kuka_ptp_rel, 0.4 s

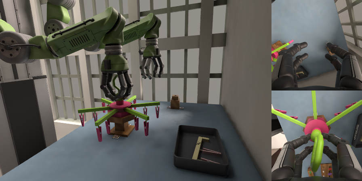R joints -41 26 11 72 125 141 154, 464 132 144, 0 0 -100, 98 19 0, 22, tips 17 -19 146, 18 19 146, -18 5 141, -18 -6 141. L joints 33 -11 69 51 55 -142 -82, 443 430 184, 0 0 -100, 25 97 0, 52, tips 19 34 147, 18 -34 147, -18 -34 147, -18 34 146. Torso joints 802. Base. Camera 837 -264 283, -57 79 -21, 81 58 -5

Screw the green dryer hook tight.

R: PTP_REL {A1 0.01, A2 0.02, A3 0.05, A4 -0.02, A5 -0.07, A6 0.10, A7 -0.08}
R: GRIP(26.3)
R: SET_thumb({thumb_x -0.9, thumb_y -14.4, thumb_z 4.5})
R: SET_index({index_x 0.0, index_y 19.1, index_z 7.0})
R: SET_middle({middle_x 0.0, middle_y 10.9, middle_z 4.2})
R: SET_ring({ring_x 0.0, ring_y -10.9, ring_z 4.2})
L: GRIP(52.5)
